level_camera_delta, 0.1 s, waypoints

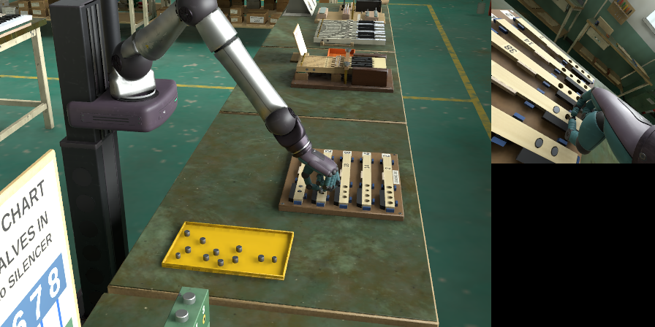R 201 765 1450, 0 100 0, 98 0 -18, 1, tips 18 34 106, 19 55 109, 6 44 66, -10 41 59, -22 41 54. Base. Camera 1621, 0 42 91, 100 0 0

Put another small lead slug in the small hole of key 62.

R504501505500500500501t500503499i501496498m500500500r500499500l500500500 B501500500
